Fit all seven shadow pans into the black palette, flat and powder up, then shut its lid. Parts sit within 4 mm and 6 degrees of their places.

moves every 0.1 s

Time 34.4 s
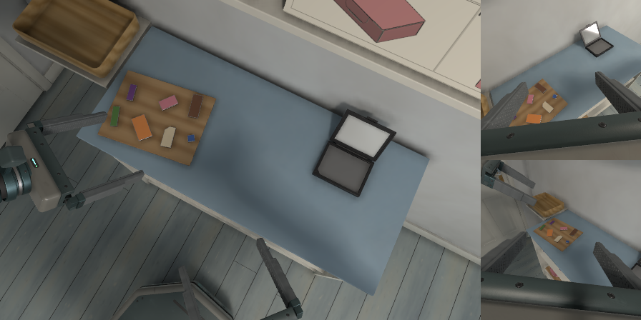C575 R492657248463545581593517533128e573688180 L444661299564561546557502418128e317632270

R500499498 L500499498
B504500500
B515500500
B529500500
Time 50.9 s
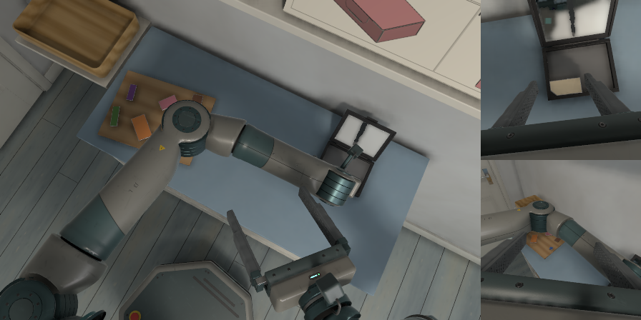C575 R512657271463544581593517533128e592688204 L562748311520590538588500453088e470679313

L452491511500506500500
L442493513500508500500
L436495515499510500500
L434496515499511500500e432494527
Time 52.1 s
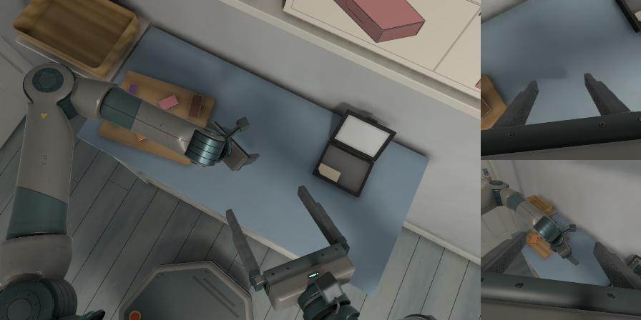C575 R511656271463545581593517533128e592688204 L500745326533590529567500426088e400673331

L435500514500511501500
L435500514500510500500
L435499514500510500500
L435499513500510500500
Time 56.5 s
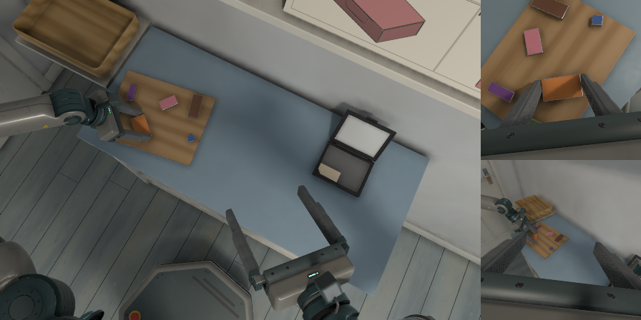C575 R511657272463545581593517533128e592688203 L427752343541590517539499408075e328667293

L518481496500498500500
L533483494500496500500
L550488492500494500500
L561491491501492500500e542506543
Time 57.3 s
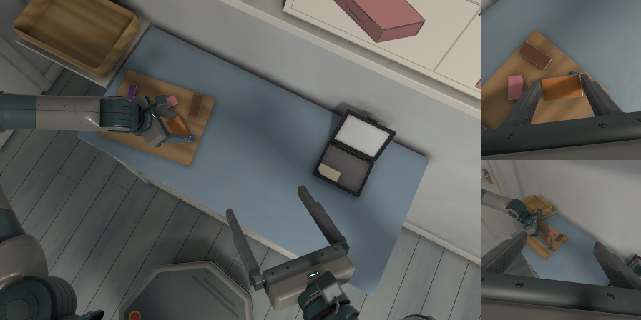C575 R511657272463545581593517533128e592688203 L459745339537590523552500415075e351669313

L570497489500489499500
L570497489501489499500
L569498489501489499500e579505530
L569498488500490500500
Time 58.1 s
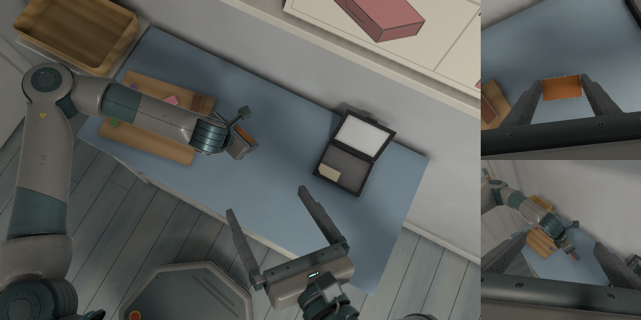C575 R511657272463545581593517533128e592688204 L506745332530590531572500430075e404673331

L569498489501490499500e582503497
L569499489501490499500
L569499488501490499500
L569500488500490500500
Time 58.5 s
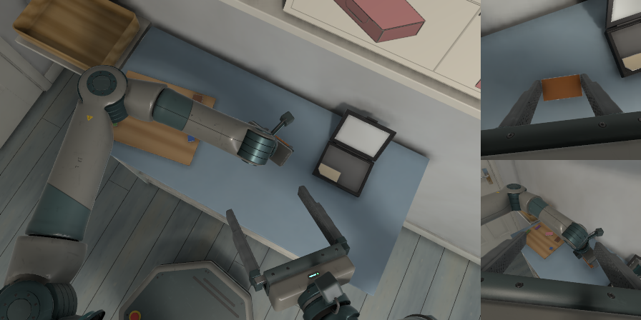C575 R511657271463545581593517533128e592688204 L529745329526590535580500440075e431674329

L569500488500490499500
L569500489500490499500
L568501489501491499500e574503468
L567501490501492499500
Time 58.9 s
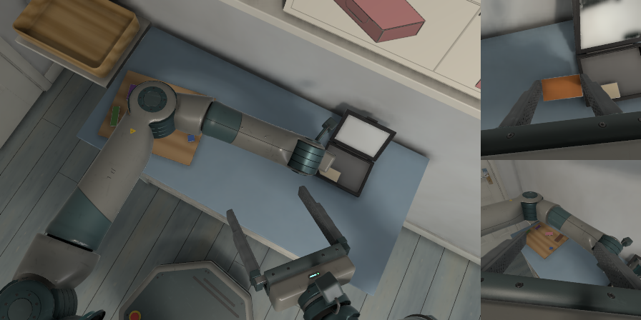C575 R511657271463545581593517533128e592688204 L553746325522590537586500450075e456676321

L560502490
L551504492
L535507494
L522509497501500499500
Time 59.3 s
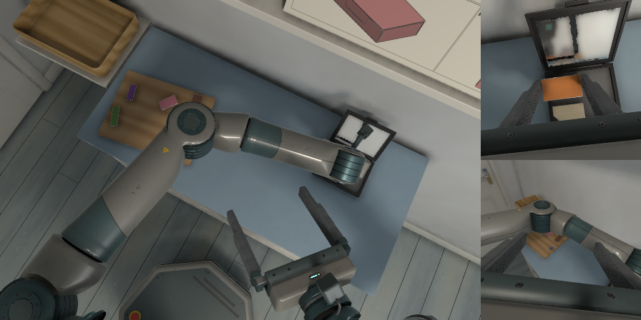C575 R512657271463545581593517533128e592688204 L572747322520590539589500454075e474677310

L510509499
L503507500
hold
hold
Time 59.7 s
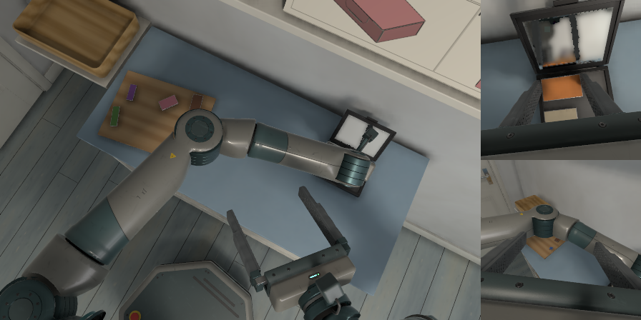C575 R511657271463545581593517533128e592688204 L574750322521590539589500454075e477679308

hold
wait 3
L497499500
hold
hold
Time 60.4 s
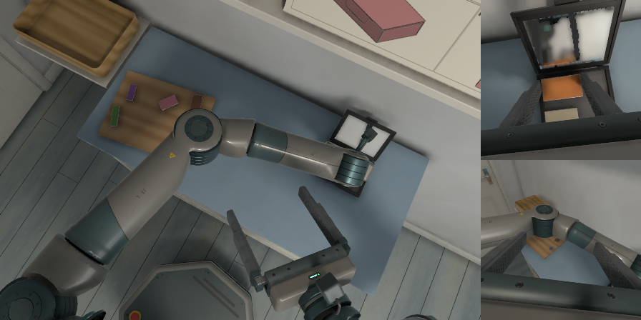C575 R511657271463545581593517533128e592688204 L574750322521590539589500454075e476679308

L498498500
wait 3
L499500500
L500501501
L500502501
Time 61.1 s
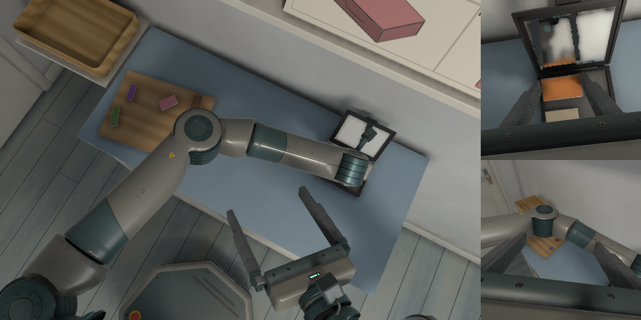C575 R511657271463545581593517533128e592688204 L574751322521590539589500454075e476679308

L499503500
L499504500
L498504500
L498503501
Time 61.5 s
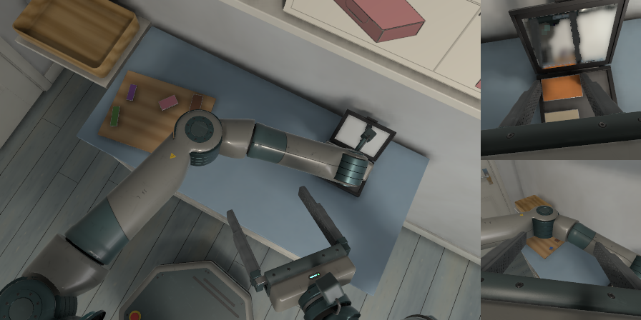C575 R511657271463545581593517533128e592688204 L574752322521590539589500454075e476680308

L498501502
L498500503
L498499502500500500514
L499499501500500500507
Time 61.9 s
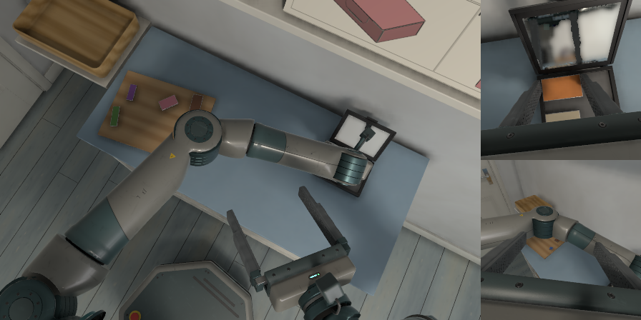C575 R511657271463545581593517533128e592688204 L574753323521590539589500453080e476680308

hold
hold
L499499499
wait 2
L498495499
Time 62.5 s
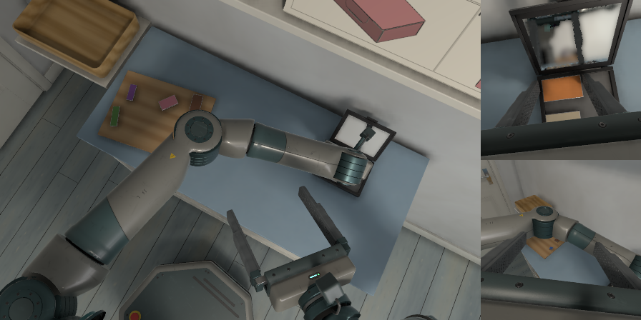C575 R511657271463545581593517533128e592688204 L574753323521590539589500453082e476680308

L498491499500500500462
L497486500
L494483502
L482484506500499500500
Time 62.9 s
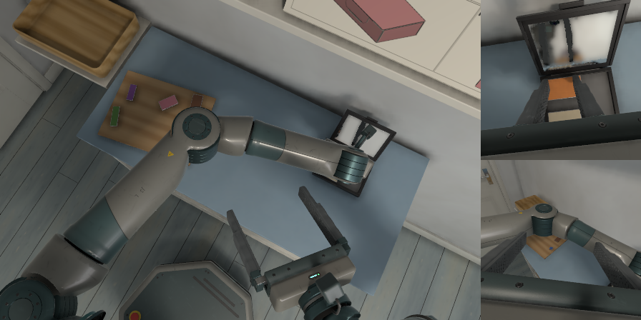C575 R512657271463544581593517533128e592688204 L573749323521590539589500453044e475679309

L467486511500497500500
L450490517500496500500
L440492521500495500500
L434494523500495500500
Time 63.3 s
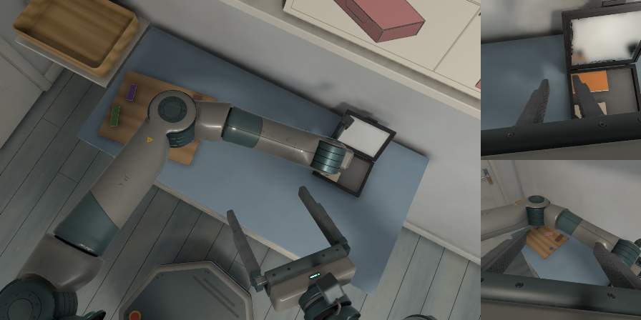C575 R511657271463544581593517533128e592688204 L560746328519589540590500457044e463676317

L432496523500494500500e444496527
L432497523500494500500e443496524
L432498523500494501500e441495521
L432499523500494501500
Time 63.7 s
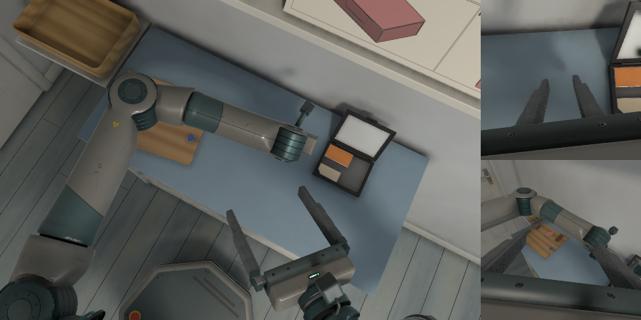C575 R511657271463545581593517533128e592688204 L535745337517589542593500464044e443675326

L432500523500494501500
L431500523500494501500
L432500523500494500500
L432499523500494500500e440498505
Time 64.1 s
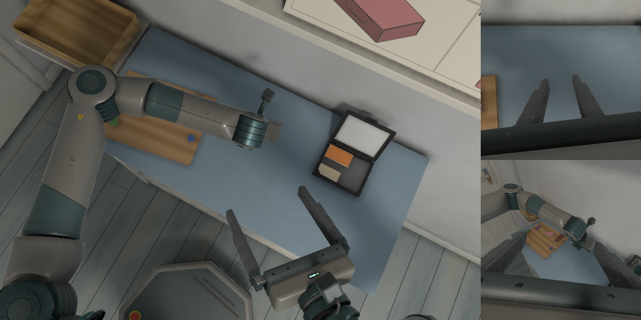C575 R511657271463545581593517533128e592688204 L515745344514589543595500469044e422675331

L432499523500494500500e440497502
L433499523500494501500e441496499
L433500522500494501500e440498496
L433501522500494500500e440497493
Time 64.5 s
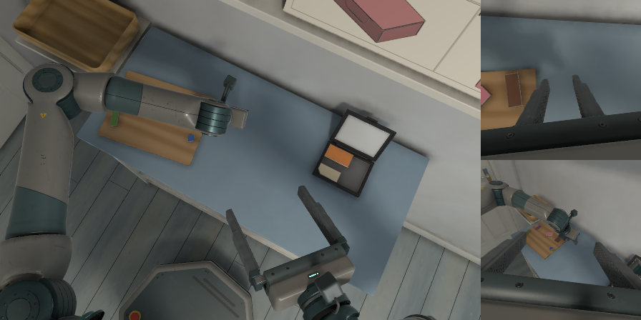C575 R511656271463545581593517533128e592688203 L489745353511589544597500476044e400673331

L434502522501495500500e441498490
L441502520501496500500e447499489
L450502517e457499489
L464506511e471499492
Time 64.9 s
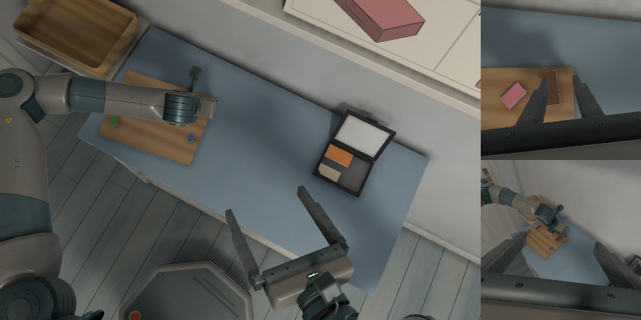C575 R511657271463545581593517533128e592688203 L471746360509589545598499480044e381673327

L477507507e481502494
L488507503e492503497
L495505501
L498503499
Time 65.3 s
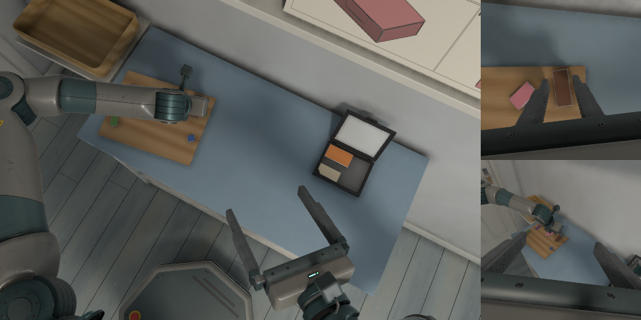C575 R511656271463545581593517533128e592688203 L465749362509589545598500481044e376673325

hold
hold
L500499499
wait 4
L502498498
hold
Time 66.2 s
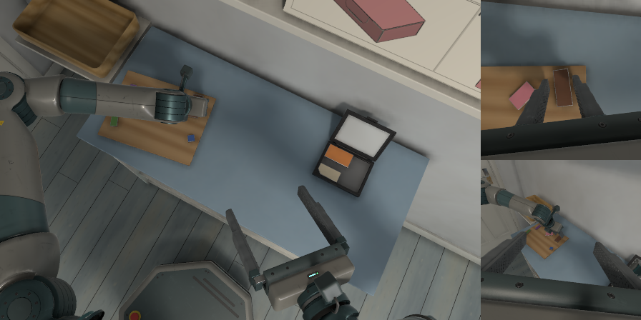C575 R511657271463545581593517533128e592688203 L465749362509589545598500481044e376673325

hold
hold
hold
L500502498
L500505499
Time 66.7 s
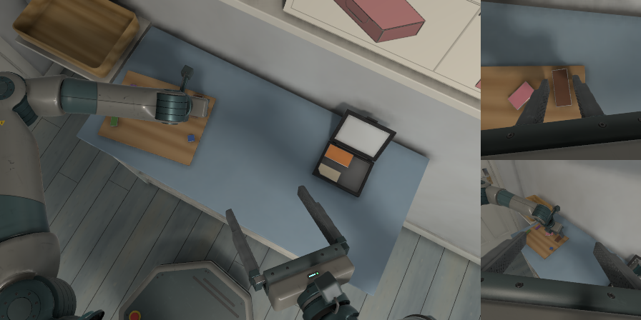C575 R511657271463545581593517533128e592688203 L466749362509589545598500481044e376673326

L500507499
L500508499
L500506499
L500505498
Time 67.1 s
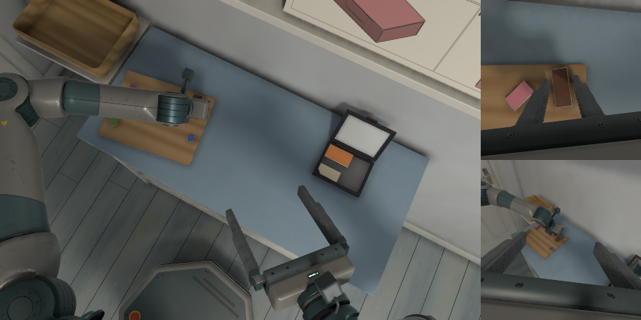C575 R511657272463545581593517533128e592688203 L466752362509589545598500481044e376675326

hold
L500501498
hold
L500499499500500500479
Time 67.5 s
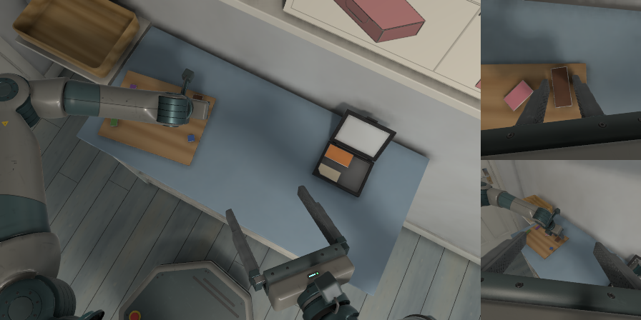C575 R511657271463545581593517533128e592688203 L466753362509589545598500481044e376675326

hold
hold
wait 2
L500496499
L500493499500500500490
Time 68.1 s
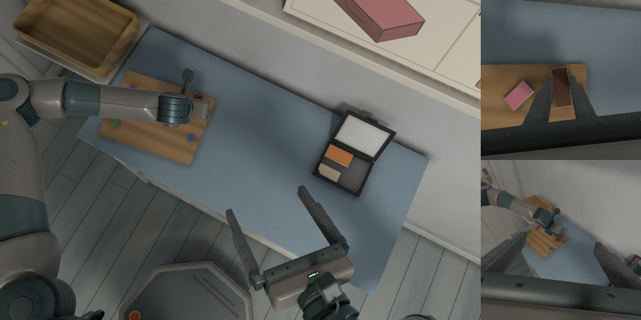C575 R511657271463545581593517533128e592688203 L466753362509589545598500481031e376675326

L501488498
L504484496
L515482491500501500500
L529483486500502501500
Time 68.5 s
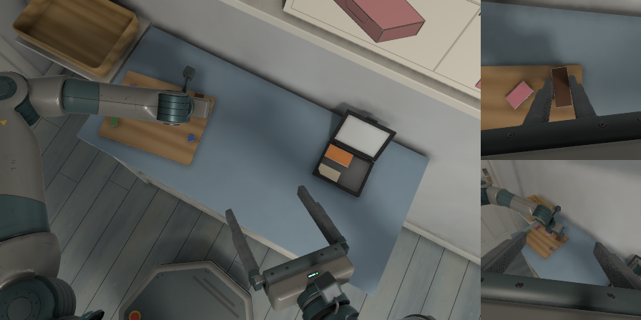C575 R511657271463545581593517533128e592688203 L468748360509589545598500480031e377674326

L544487479500503501500e542497512
L555490474500504500500e552497513
L560494471500504500500
L561495470500505500500
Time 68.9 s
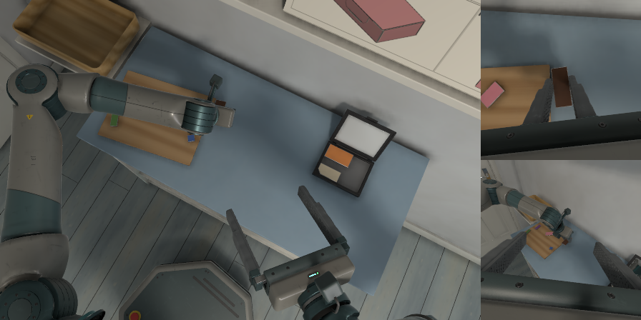C575 R511657271463545581593517533128e592688204 L486746352511589544597500476031e392673330

L562496469500505500500
L562497469500505499500
L562498470501505499500e562502500
L562498470501505499500
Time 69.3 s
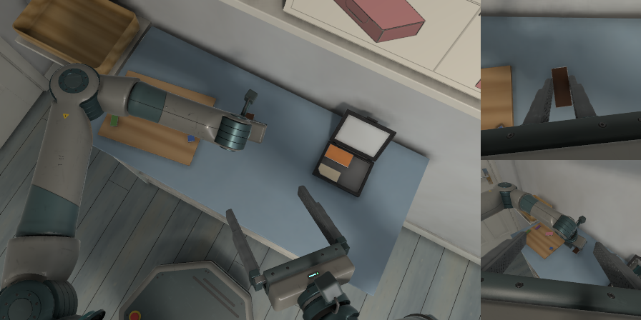C575 R511656271463545581593517533128e592688204 L507745343513589544596500471031e413675331

L562498470501505500500
L562498469500505500500
L562498469500505500500
L562498470500505499500
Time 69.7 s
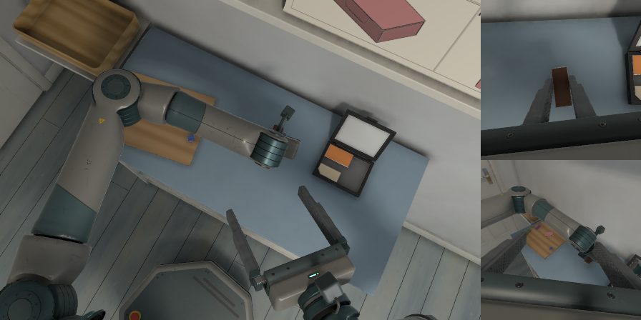C575 R511657271463545581593517533128e592688204 L528745333515589543594501465031e434675328

L561499470500505499500e561503481
L561499470500505499500e558502479
L561499470500505499500e558500476
L561499470500505499500
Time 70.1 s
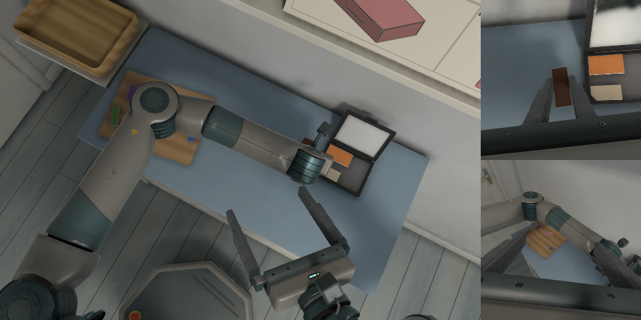C575 R511657271463545581593517533128e592688204 L549745323518589542592500460031e454676322

L562500470501505499500
L562500470501505499500
L561501470501505499500
L559501471500504499500
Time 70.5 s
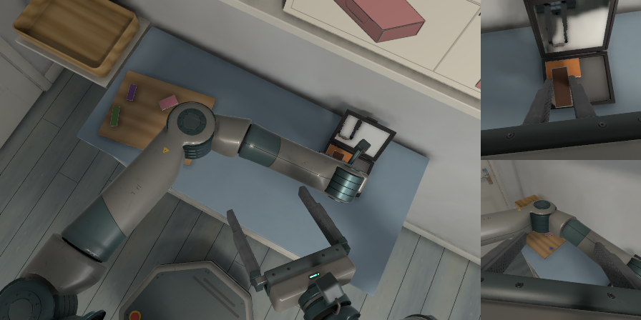C575 R511657271463545581593517533128e592688204 L570746313520589541589501455031e473677311

L553503474500503499500
L545504478
L531507484
L519509490
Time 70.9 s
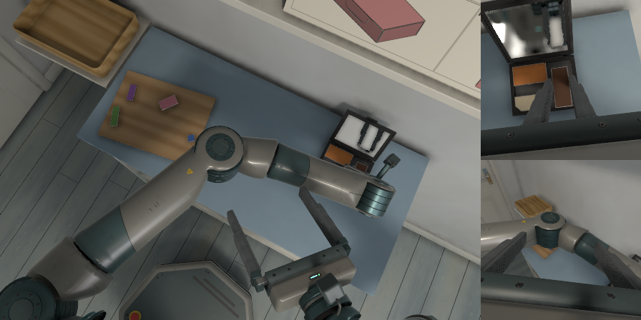C575 R512657271463545581593517533128e592688204 L585748306521589541589500454031e487678298

L508509496
L502507499
hold
hold
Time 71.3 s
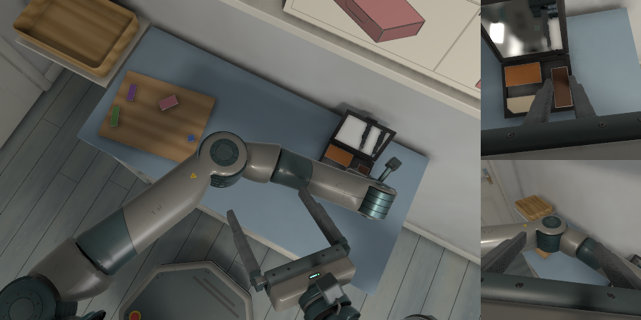C575 R511657271463545581593517533128e592688204 L587750305522589541589500453031e489680296

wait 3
L498499500
L497499501
hold
hold
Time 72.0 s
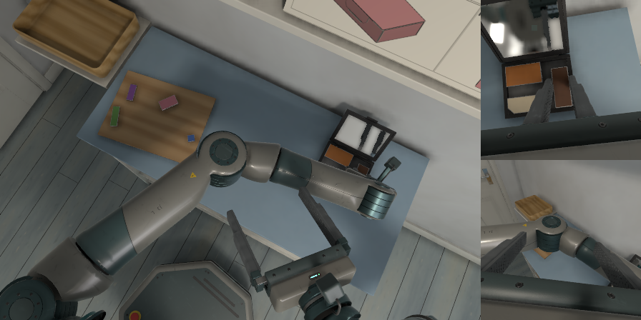C575 R512657271463544581593517533128e592688204 L586750305522589541589500453031e489680296

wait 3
L498500499
L498501499
L498503499
L499504500
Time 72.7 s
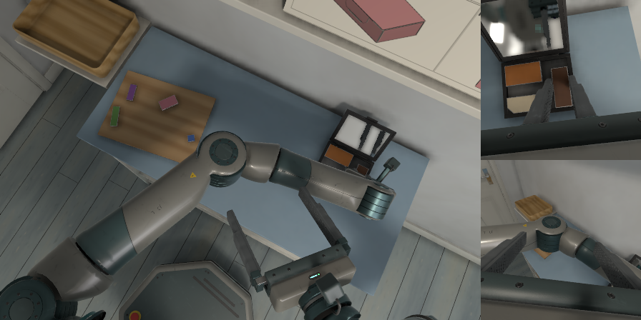C575 R512657271463545581593517533128e592688204 L586751305522589541589500453031e489681296

L499505500
L499503498
L499502496
hold
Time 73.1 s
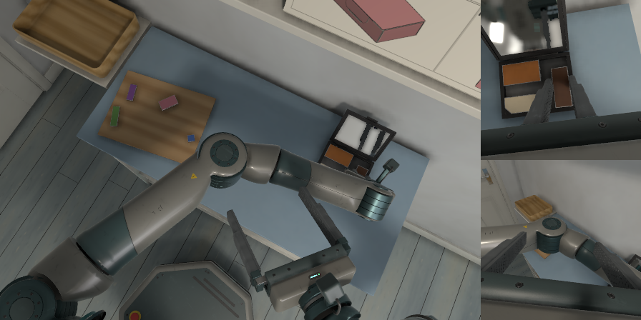C575 R512657271463545581593517533128e592688204 L586753305522589541588500453031e489682296

L499500498500500500515
L499499499500500500507
hold
hold
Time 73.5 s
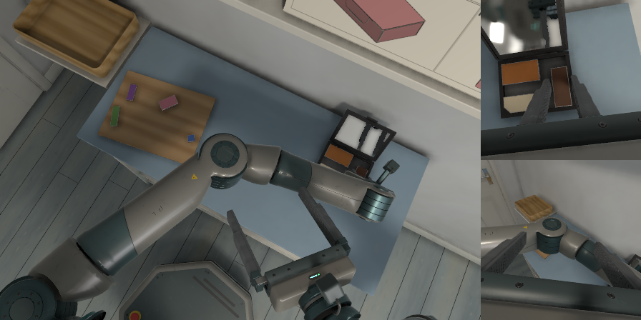C575 R512657271463544581593517533128e592688204 L586753304521589541589500453038e489682295

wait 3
L499495499
L498491500500500500495
L497486500
L492484502
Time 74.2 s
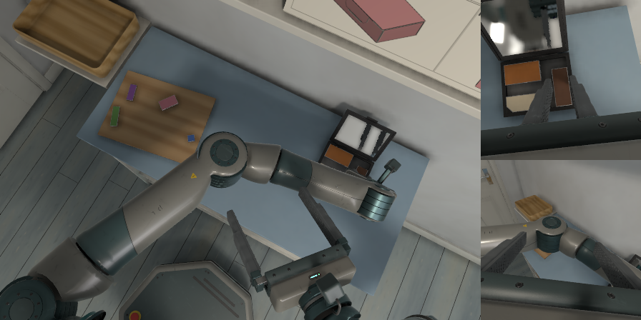C575 R512657271463544581593517533128e592688204 L586751304521589541589500453033e489680296

L479484505500499500500
L464487509500498500500
L449490514500497500500
L438493516499496500500
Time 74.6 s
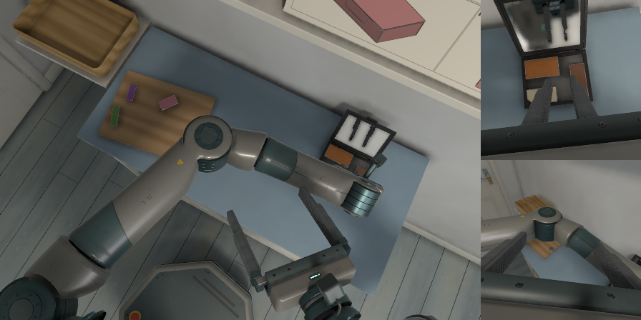C575 R512657271463544581593517533128e592688204 L574746308521588542589500455033e481678304

L432495518499495500500e450496539
L429497518499494501500e446496537
L429497518499494501500e446497533
L429498518499494501500e444499530
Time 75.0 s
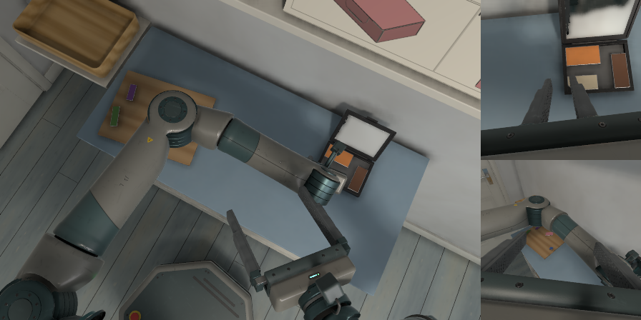C575 R511657271463544581593517533128e592688204 L551745314519589542592499461033e463677317

L429498518500494501500e443499527
L429499519500494501500e442499524
L429499518500494501500e441499521
L429499518499494501500e440497518
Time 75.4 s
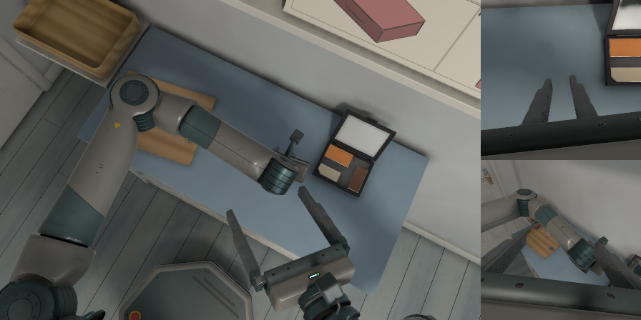C575 R511657271463545581593517533128e592688204 L531745319516589543594499466033e443676326

L429499518499495501500e437499515
L429499518499495501500e435498512
L429499518499495501500e435499508
L430499518499494501500e434498505
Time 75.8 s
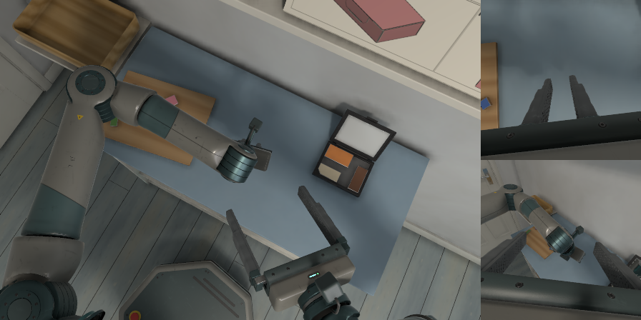C575 R511657271463545581593517533128e592688204 L504745326513589543596499472033e421675331

L430499517500494501500e435498501
L431499517500494501500e433497498
L431499517500494501500e433497494
L431500517499494501500e432496490
